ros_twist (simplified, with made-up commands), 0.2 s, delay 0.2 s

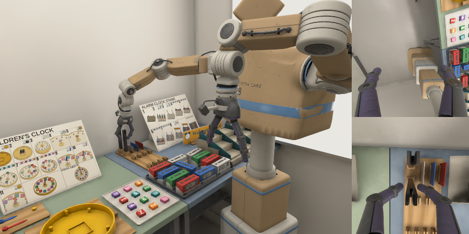R 397 -638 115, 5 -21 -98, -97 -23 0, 30, tips 0 -24 146, 0 23 146. L 368 179 339, 0 0 -100, 0 -100 0, 126, tips 0 75 146, 0 -74 147. Base. Camera 825 695 636, -48 -83 -29, -86 51 -3

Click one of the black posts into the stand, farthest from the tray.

right_twist: {linear: {x: -0.004, y: 0.001, z: -0.002}, angular: {x: 0.00, y: 0.00, z: 0.00}}
right_gripper: {position: 0.014}
right_thumb: {thumb_x: 0.000, thumb_y: 0.020, thumb_z: 0.000}
right_index: {index_x: 0.000, index_y: -0.018, index_z: 0.000}
left_twist: {linear: {x: 0.000, y: 0.000, z: 0.000}, angular: {x: 0.00, y: 0.00, z: 0.00}}
left_gripper: {position: 0.126}
left_thumb: {thumb_x: 0.000, thumb_y: 0.000, thumb_z: 0.000}
left_index: {index_x: 0.000, index_y: 0.000, index_z: 0.000}
cmd_vel: {linear: {x: 0.000, y: 0.000}, angular: {z: 0.00}}
